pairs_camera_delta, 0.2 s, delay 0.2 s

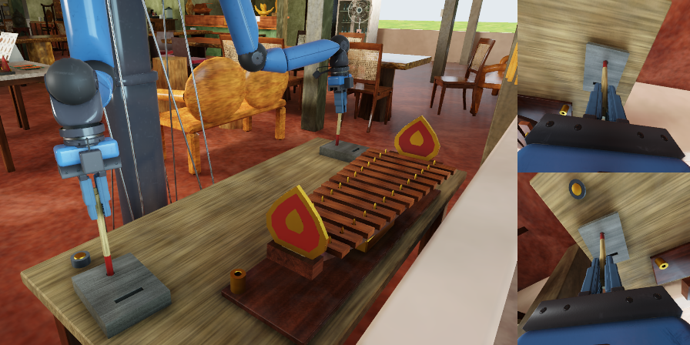R -285 67 666, 7 96 28, 84 -21 50, 11. L 305 -234 1379, 11 95 30, 64 -30 71, 12. Base. Camera 503, 1 -92 -40

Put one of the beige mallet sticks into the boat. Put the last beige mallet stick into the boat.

R: position x=+0 y=-12 z=-4 grip=-11 | L: position x=+0 y=-11 z=-5 rotation rx=+0.0 ry=+0.0 rz=-0.1 grip=-12 | base forward=+0 left=+0 turn_left=+0.0
